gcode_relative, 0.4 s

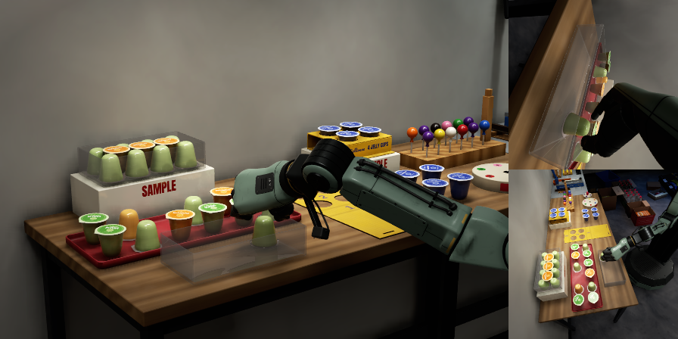R 680 -75 65, 30 -76 -57, 93 37 -1, 23, tips 20 26 149, 20 86 150, 8 52 88, -14 49 79. Camera 9 1258 588, 44 -85 -28, -89 -46 -1

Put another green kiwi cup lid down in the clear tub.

G91 G1 X22.0 Y-62.4 Z19.1 A14.1 B4.8 C-3.0 S27.8
M100 (thumb) 0.2 -2.6 0.0
M100 (index) 0.2 3.1 0.2
M100 (middle) 0.0 0.0 1.1
M100 (ring) 0.0 -0.4 1.1
